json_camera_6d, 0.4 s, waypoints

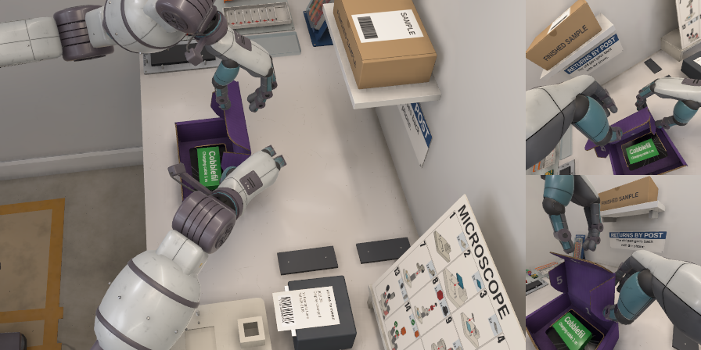R -29 -14 1248, -9 -8 99, 87 -49 4, 45, tips 21 22 153, 29 90 153, 5 85 154. L -44 -145 1204, -16 61 77, -97 6 -24, 35, tips 21 -30 153, 30 -85 155, 6 -86 155. Base. Camera 1132, 0 -59 -81
{"right": {"position": [-0.029, -0.014, 1.248], "rotation": [-0.488, -0.865, -0.116, 0.868, -0.495, 0.040], "gripper": 0.045, "thumb": [0.021, 0.022, 0.153], "index": [0.029, 0.090, 0.153], "middle": [0.005, 0.085, 0.154]}, "left": {"position": [-0.044, -0.145, 1.204], "rotation": [0.192, 0.788, -0.586, -0.969, 0.057, -0.240], "gripper": 0.035, "thumb": [0.021, -0.030, 0.153], "index": [0.030, -0.085, 0.155], "middle": [0.006, -0.086, 0.155]}, "base": [0.000, 0.000, 0.000]}

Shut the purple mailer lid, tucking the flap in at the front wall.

{"right": {"position": [-0.032, 0.048, 1.221], "rotation": [-0.339, -0.937, -0.090, 0.936, -0.345, 0.072], "gripper": 0.073, "thumb": [0.022, 0.007, 0.153], "index": [0.030, 0.103, 0.154], "middle": [0.006, 0.103, 0.154]}, "left": {"position": [-0.044, -0.145, 1.204], "rotation": [0.192, 0.788, -0.585, -0.969, 0.057, -0.240], "gripper": 0.035, "thumb": [0.021, -0.029, 0.153], "index": [0.030, -0.085, 0.155], "middle": [0.006, -0.086, 0.154]}, "base": [0.000, 0.000, 0.000]}
